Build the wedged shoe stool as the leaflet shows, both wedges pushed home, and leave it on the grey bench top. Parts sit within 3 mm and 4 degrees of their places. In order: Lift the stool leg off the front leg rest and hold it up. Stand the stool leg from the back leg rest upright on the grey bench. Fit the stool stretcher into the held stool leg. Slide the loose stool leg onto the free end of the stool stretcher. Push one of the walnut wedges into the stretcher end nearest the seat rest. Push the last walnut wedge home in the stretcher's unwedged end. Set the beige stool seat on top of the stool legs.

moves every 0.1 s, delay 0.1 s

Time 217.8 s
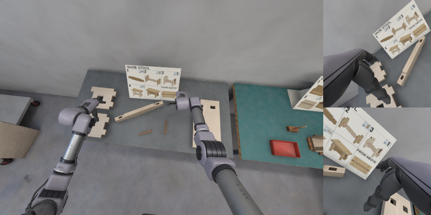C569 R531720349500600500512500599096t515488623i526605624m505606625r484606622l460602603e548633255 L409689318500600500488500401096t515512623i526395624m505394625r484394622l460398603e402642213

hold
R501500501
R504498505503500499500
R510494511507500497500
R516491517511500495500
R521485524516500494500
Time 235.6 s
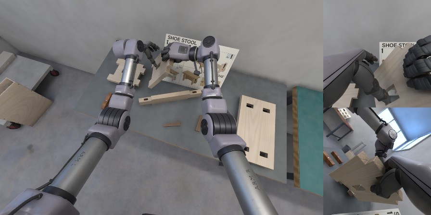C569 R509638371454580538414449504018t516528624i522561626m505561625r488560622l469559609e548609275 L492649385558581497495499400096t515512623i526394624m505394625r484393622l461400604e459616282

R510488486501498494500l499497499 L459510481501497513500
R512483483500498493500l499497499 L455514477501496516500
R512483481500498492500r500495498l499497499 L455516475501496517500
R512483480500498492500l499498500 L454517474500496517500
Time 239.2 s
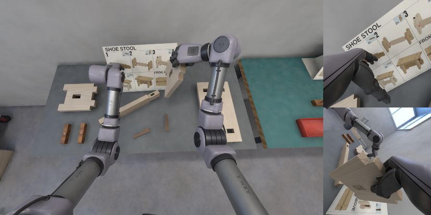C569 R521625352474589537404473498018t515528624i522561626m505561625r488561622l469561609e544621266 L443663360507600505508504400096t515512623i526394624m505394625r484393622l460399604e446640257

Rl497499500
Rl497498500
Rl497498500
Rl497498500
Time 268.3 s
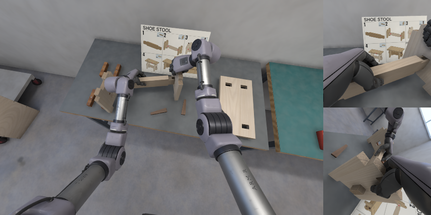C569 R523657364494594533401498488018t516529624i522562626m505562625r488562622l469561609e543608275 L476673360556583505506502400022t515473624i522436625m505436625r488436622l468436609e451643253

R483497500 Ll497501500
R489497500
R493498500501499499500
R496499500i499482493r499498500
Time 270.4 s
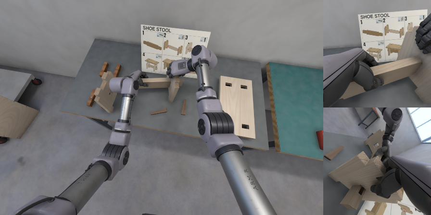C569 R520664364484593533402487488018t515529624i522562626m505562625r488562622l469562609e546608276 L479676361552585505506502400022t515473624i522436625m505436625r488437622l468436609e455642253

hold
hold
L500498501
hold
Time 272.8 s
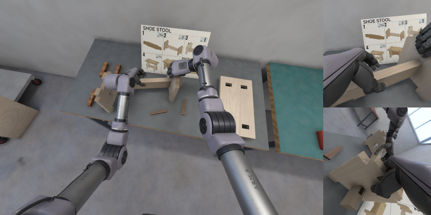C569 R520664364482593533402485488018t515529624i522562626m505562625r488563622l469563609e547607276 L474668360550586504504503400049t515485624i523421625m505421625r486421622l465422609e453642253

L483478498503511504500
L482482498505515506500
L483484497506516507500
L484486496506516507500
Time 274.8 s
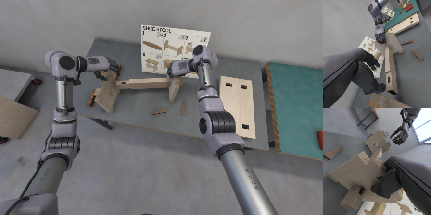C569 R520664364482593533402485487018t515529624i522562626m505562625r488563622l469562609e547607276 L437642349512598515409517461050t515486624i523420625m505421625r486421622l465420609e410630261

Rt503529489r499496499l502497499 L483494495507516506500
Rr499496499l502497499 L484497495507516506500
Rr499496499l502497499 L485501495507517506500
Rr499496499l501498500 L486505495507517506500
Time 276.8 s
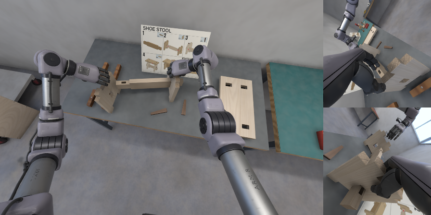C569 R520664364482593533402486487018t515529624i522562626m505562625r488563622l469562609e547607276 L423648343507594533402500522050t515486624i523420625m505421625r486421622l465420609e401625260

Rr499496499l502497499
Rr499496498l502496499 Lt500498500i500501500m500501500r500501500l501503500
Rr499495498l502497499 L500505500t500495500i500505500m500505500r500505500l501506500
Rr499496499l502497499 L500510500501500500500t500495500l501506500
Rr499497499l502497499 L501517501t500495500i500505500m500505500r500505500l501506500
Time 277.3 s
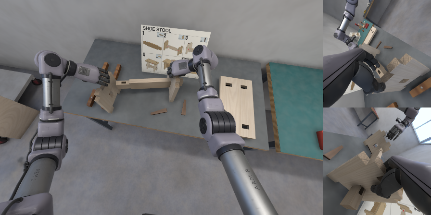C569 R520664364482593533402485487018t515529624i522562626m505562625r488562622l469562609e547607276 L423649343507594533402500522045t515483624i523423626m505424625r487423622l466425609e401626260

Rr499496499l502498499 L501523501t500496500i499505500m500505500r500505500l501506500
Rr499496499l502498500 L501527501t500496500i500505500m500505500r500505500l501505500
Rr499496499l502498500 L500527500t500496500i499505500m500505500r500505500l501505500
Rr499496499l502498500 L500522500t500496500i499505500m500505500r500505500l501505500
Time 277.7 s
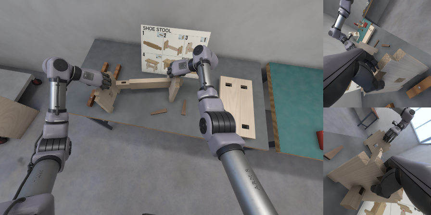C569 R520664364482593533402486487018t515529624i522562626m505562625r488563622l469562609e547607276 L423658344507594534402500522034t515478624i523429626m505430625r487429622l467431609e403628259

Rr499496499l502497499 L501516500t500496500i499506500m500505500r500505500
Rr499496499l502497499 L501509500t500496500i499506500m500505500r500505500l501504500
Rr499496499l502497499 Lt500496500i499506500m500505500r500505500l501504500
Rr499496498l502498499 Lt500501500i499506500m500505500r500505500l501504500
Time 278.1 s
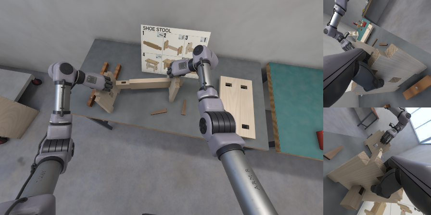C569 R520664364482593533402485487018t515529624i522562626m505562625r488563622l469562609e547607276 L423664343507594534402500522023t515474624i522436626m505436625r488435622l468437609e405630258

Rr499496498l502498499 Li499506500m500505500r500505500l501504500
Rr499496499l502498500 Lt500495499i500503499m500501499r501506500l501505500
Rr499497499l502498500 Lt502479495i499507497m500502498
Rr499497499l502498500 Lt503467489i499512495m500504498r500504499
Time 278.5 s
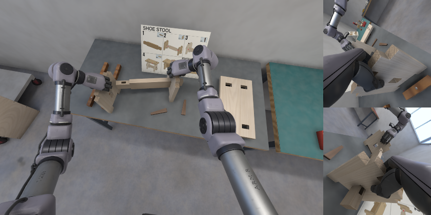C569 R520664364482593533402485488018t515529624i522562626m505562625r488563622l469562609e547607276 L423664343507594534402499522021t515476625i522440626m505440625r488441622l470441609e405630257

Rr499496499l502497499 Lt504463486i499515494m500508497r500506498
Rr499496499l502497499 Lr501507497l500503499
Rr499496499l502497499 Li499517493m500509496
Rr499496499l502498500
Rt504529489r499496499l502498500 L500497501t504464486
Rr499496499l502498499 L501494501
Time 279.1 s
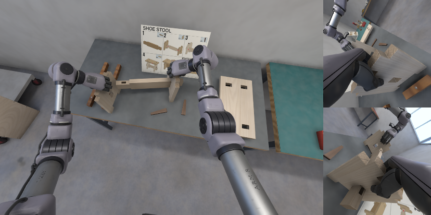C569 R520664364482593533402485487018t515529624i522562626m505562625r488563622l469562609e547607276 L423664343507594534403499522018t515474625i522441625m505440625r488441622l469441609e405630258

Rr499496499l502497499 L502488504500497500500
Rr499496499l502497499 L502482507500494501500
Rr499496499l502498500 L504478512500490502500l499500500
Rr499496499l502498500 L506481516500487502500
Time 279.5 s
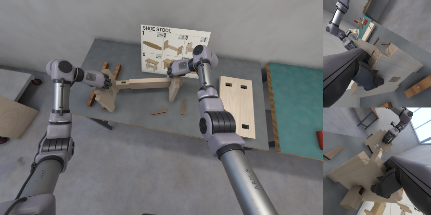C569 R520664364482593533402485487018t515529624i522562626m505562625r488563622l469562609e547607276 L423660345504594534401498517018t516473625i522440625m505440625r488441622l470443609e405629258

Rr499496499l502498500 L509490519500486502500
Rr499495498l502497499 L510498520501486502500
Rr499495498l503497499 L509502517502488502500
Rr499496499l503497499 L507504512502491501500
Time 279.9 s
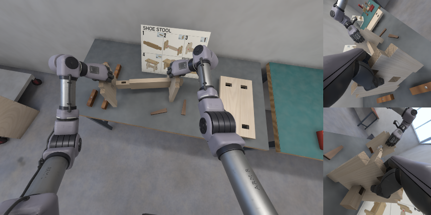C569 R520664364482593533402486487018t515529624i522562626m505562625r488562622l469562609e547607276 L426657353495594534400496497018t516473625i522439626m505440625r488441622l470442609e411630262

Rr499496499l502498499 L504503506
Rr499496499l502498499
Rt503529489r499496499l502498500
Rr499496499l502498500 L500498501
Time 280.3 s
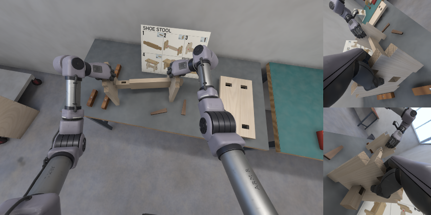C569 R520664364482593533402486487018t515529624i522562626m505562625r488562622l469562609e547607276 L427658355492594534401495491018t516473625i522439626m505440625r488441622l470442609e415631263

Rr499496499l502498500 Lt501465486
Rr499495498l503497499
Rr499495498l503497499 L503498501500501501500
Rr499496498l503497499 L506498501499503502500
Ri499482493r499496499l503498499 L510498502498504503500
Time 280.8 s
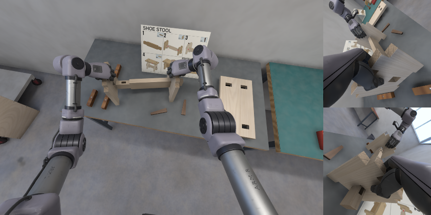C569 R520664364482593533402485487018t515529624i522562626m505562625r488562622l469562609e547607276 L428658355492594534401495492018t516473625i522440625m505440625r488441622l470442609e415631263

Rr499496499l503498499 L512498502498504503500
Rr499497499l503498500 L512498502499503502500
Rr499496499l502498500 L510498501
Rr499496499l503498500 L508499501
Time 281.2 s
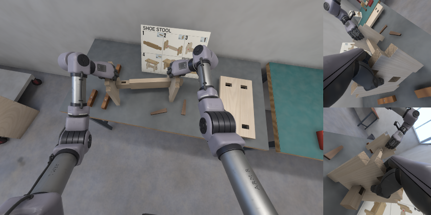C569 R520664364482593533402486487018t515529624i522562626m505562625r488563622l469562609e547607276 L432658356490594533400491497018t516473625i522439625m505440625r488441622l470442609e420631266

Rr499496499l503497499 L506499501
Rr499496499l503497499 L504499501
Rm500490495r499496499l503497499
Rr499496499l503497499
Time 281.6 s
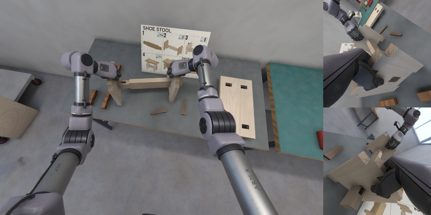C569 R520664364482593533402485487018t515529624i522562626m505562625r488563622l469562609e547607276 L434658356490594533400491497018t516473625i522439625m505440625r488441622l470442609e423631266

Rr499496498l503497499
Rr499496498l503498499
Rr499496499l503498499 L504498501
Rr499497499l503498500 L508498501
Rr499497499l503498500 L515499502
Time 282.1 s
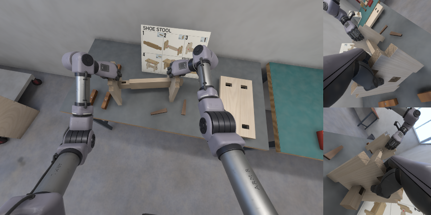C569 R520664364482593533402486487018t515529624i522562626m505562625r488563622l469562609e547607276 L435659356490594533400491497018t516473625i522439625m505440625r488441622l470442609e423631266

Rr499496499l503498500 L520499502
Rr499496499l503497499 L524500502
Rr499496499l503497499 L524499503
Rr499496499l503497499 L521499503
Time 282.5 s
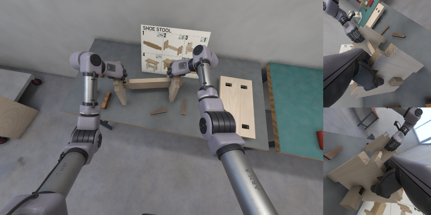C569 R520664364482593533402485488018t515529624i522562626m505562625r488563622l469562609e547607276 L443659357490594533400491497018t516473625i522440625m505440625r488441622l470442609e429632267

Rr499496499l503497499 L519499502t500465485
Rr499496499l503498499 L515499501
Rr499496499l503498499 L512499501500500501500
Rr499496499l503498500 L509499501
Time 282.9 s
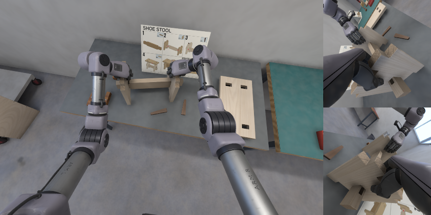C569 R520664364482593533402486487018t515529624i522562626m505562625r488562622l469562609e547607276 L450660357490594533400491497018t515473625i522440625m505440625r488441622l470442609e436633268

Rr499496499l503498500 L507498501
Rr499496499l503498500
Rr499496499l503497499
Rr499496498l503497499
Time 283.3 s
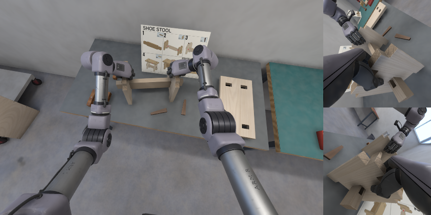C569 R520664364482593533402486488018t515529624i522562626m505562625r488562622l469562609e547607276 L452660358489594533401490497018t515473625i522440625m505440625r488441622l470442609e439633268

Rr499496498l503497499
Rr499496499l503498499
R500502500m500490496r499497499l503498499 L500500500
R499502500500500499500r499497499l503498499 L499500500500500499500
R498502500500500498500r499496499l503498500 L498502500
R496501500500501498500r499496499l503498500 L498502501500499498500
R495501499500501497500r499497499l503498500 L498503501500499498500
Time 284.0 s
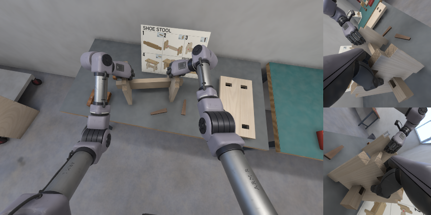C569 R520664364484593533402487487018t515529624i522562626m505562625r488562622l469562609e546607276 L452660358490594533400491497018t515473625i522440625m505440625r488441622l470442609e438633268

R495502500500500497500r499496499l503497499 L497503500500499498500
R494502500500500497500t504529489i499482493r499496499l503497499 L497503500500500498500
R494501500500500497500i499482493r499497499l503497499 L497502500500500498500
R493501499500500497500i499482493r499497499l503498500 L497502501500500498500
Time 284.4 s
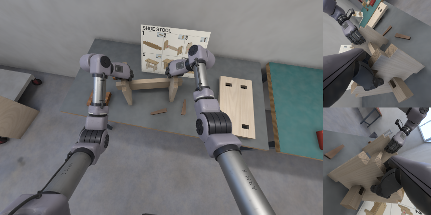C569 R518664364488593534401492488018t515529624i522562626m505562625r488562622l469561609e543608275 L450663358492594532400493496018t515473625i522440625m505440625r488441622l470442609e435633267

R493501500500500498500i499482493r499497499l503498500 L497502501500499498500
R494501500500500498500i499482493r499497499l503498500 L497501500
R496501500i499482493r499497499l503497499 L499501500501500499500
Ri499482493r499497499l503497499 L499500500500500499500
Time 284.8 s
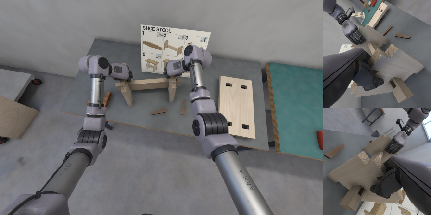C569 R516664364492594534401496487018t516529624i522562626m505562625r488562622l469561609e541608275 L449664358494595532400496495018t514473625i522440625m505440625r488441622l470441609e434633267

R498501500i499482493r499497499l503497499 L500500500500500499500t502465486i499517494m500508497
Rt503529489i499482493r499497499l503497499
Ri499482493r499497499l503497499
R500498500500500500500i499482493r499497499l503498499 L500498500
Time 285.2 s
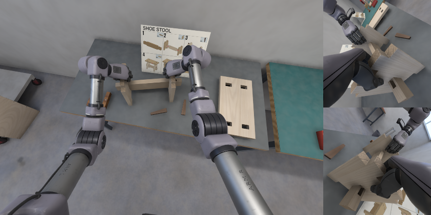C569 R516664363493594534401497487018t516529624i522562626m505562625r488562621l469561609e540608275 L449664358495594533400497495018t514473625i522440626m505440625r488441622l469441609e433634266

Ri499482493r499497499l503498499
Ri499482493r499497499l503498499
Ri499482493r499497499l503499500
R500498500i499482493r499497499l503499500 L500498500
Ri499482493r499497499l503498500
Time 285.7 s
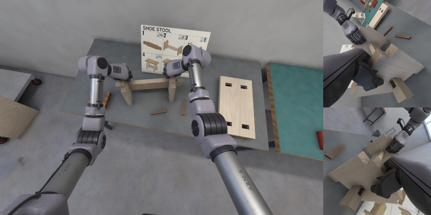C569 R516664363493594534401497487018t516529624i522562626m505562625r488562621l469561609e540608275 L449664358495594532400497495018t514473625i522440626m505440625r488441622l469441609e433633266

Ri499482493r499497499l503497499
R500499501500500500500i499482493r499497499l503497499
Ri499482493r499497499l503497499
R499501501t501517496i500490497m500495498r499499500l502499500 L500500501t501480494i499510497m500505498r500504498
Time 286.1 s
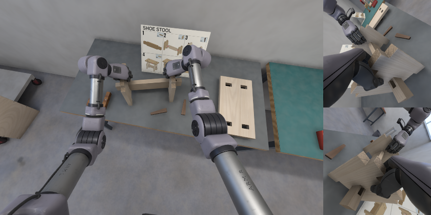C569 R516664363493594534401497487018t516529624i522562626m505562625r488562621l469561609e540608275 L449664357495595532400497495018t514473625i522439626m505440625r488441622l469441609e433633266

R499502501t500502500i500499500m500499500r500499500l500500501 L500501501t500498500i500501500m500501500r500501500l500501500
R499503501500501501500t500499500i500501500m500501500r500501500l500501500 L500502501t500501500i500499500m500499500r500499500l500499500
Rr500501500l500501500
Ri500501500m500502500r500502500l500502500 Lt499500500i500499500m500498500r500498500l500498500
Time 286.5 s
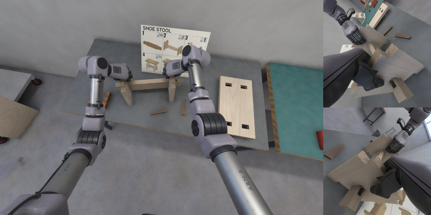C569 R515664364493594534401497488022t516526625i522563626m505563626r488562622l469562609e540608275 L449664358495594533400497495022t515475625i522438626m505439625r488440622l469441609e433633266

Rt500500499i500501500r500502500 Li500499500l500498500
R500498500t500497500i500505500m500504500r500505500l499504500 L501498500t500503499i500495500m500495500r500495500l499495500
R500494500t500493500i501509500m500508500r499508500l498508500 L500494500t500505499i501491499m500493500r499491499l498490500
R499487500t500491500i501511500m500510500r499510500l498512500 L500487500t501507499i501489499m500490500r499488499l498488500
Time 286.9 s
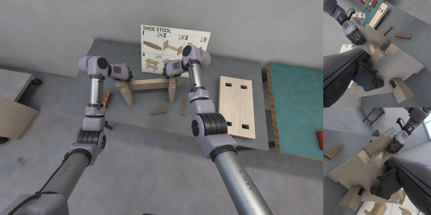C569 R516664364493594534401497488026t516524624i522566626m505566626r488566622l468565609e540608275 L449664358495594533400497495027t514477625i522435626m505435625r488436622l469437609e433633266

R499479500t500490500i501511500m500511500r499511500l498511500 L500479500t501507500i501489500m500489500r499488500l498489500
R500473500t500495500l498508500 L500473500t500505500i501492500m500491500r499491500l498490500
R501472500 L500472500
R500476500500500500500 L500475500t500501500
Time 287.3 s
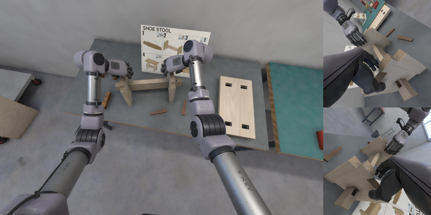C569 R515655364493594534401497488048t515515624i523578626m505578626r486578622l466577610e539609274 L449655358495594533400497495047t515485624i523423626m505423625r487423622l466423609e432632268

R500482500l500501500 L500481500
R500489500 L500489500
L500495500
hold
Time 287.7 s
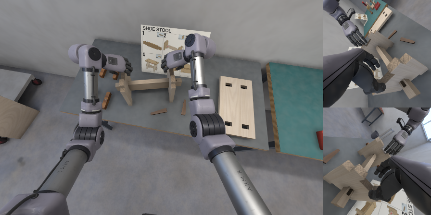C569 R515648364493594534401497488048t515515624i523579626m505578626r486579622l465579610e539608274 L449648358495594533400497495048t515485624i523422625m505422625r486422622l465421609e432630270

hold
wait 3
R500500499 L499500500
hold
hold
